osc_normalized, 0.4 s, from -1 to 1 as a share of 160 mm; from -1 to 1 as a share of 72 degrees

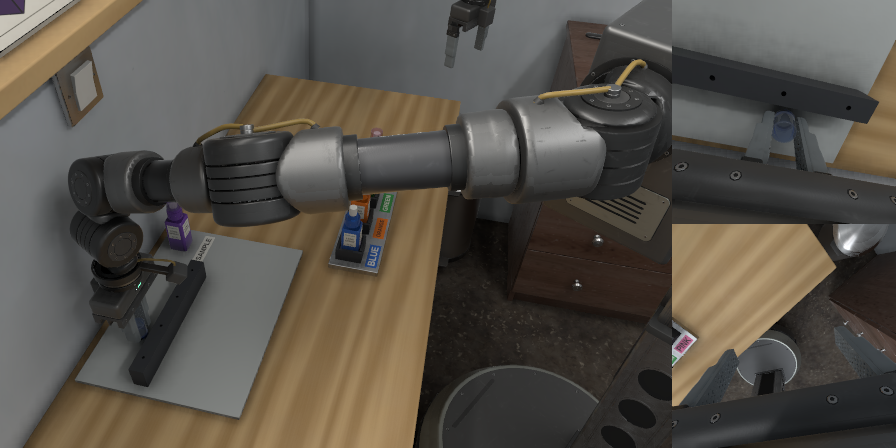R 542 -265 203, 0 0 -100, 0 -100 0, 110. L 540 628 44, 0 0 -100, -49 87 0, 23. Base. Camera -69 847 815, 48 -55 -68, -73 -68 3

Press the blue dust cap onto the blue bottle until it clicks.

[0.000, 0.000, 0.000, 0.000, 0.000, 0.000, -1.00, -0.057, -0.184, 0.437, 0.003, -0.001, -0.129, 0.75, 0.000, 0.000, 0.000]
